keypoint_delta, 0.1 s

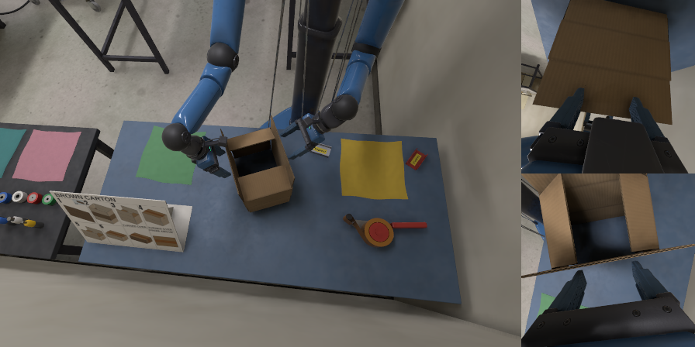R -178 799 332, 38 93 3, 27 -8 -96, 79. L 50 803 398, -73 64 -21, 28 0 -96, 81. Base. Camera 1067, -6 94 34, 100 6 0

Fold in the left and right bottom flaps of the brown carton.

R505499499499500503500502503 L496498498 B500500500
